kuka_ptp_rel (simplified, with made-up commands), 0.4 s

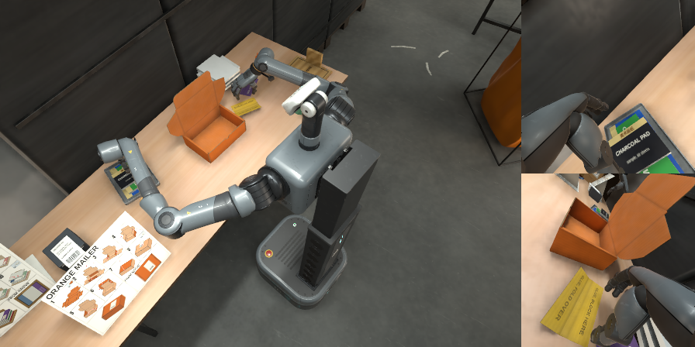R joints 26 50 -16 102 75 -73 -35, 601 -248 962, 10 -2 -99, 48 88 3, 67, tips 17 5 124, 27 89 125, 6 89 124, -16 89 121. L joints 46 72 -36 86 72 -61 15, 684 413 1050, 0 0 -100, -99 10 0, 96, tips 17 19 118, 30 -110 122, 6 -113 122, -19 -113 118. Torso joints 688. Base. Camera -306 580 2237, 37 -36 -86, -74 -67 -4

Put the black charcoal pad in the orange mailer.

R: PTP_REL {A1 -2.42, A2 -2.47, A3 -3.09, A4 -0.89, A5 -4.09, A6 4.84, A7 -1.39}
R: GRIP(68.3)
